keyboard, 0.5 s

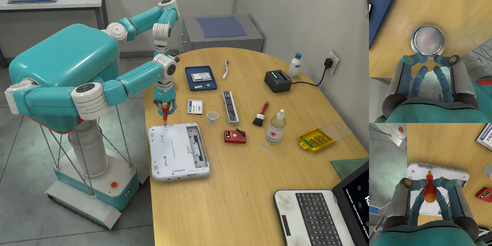R -54 801 897, 0 100 1, 91 0 -42, 17, tips 0 -15 122, 14 0 122, 0 14 122, -16 0 122. L -82 834 1213, 0 100 0, 15 0 -99, 22, tips 0 18 123, 18 0 123, 0 -17 123, -18 0 123. Base. Camera 1674, 2 69 72, 100 -3 0

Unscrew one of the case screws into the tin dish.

R> w1 i1 q59 l1 x15 L> x1
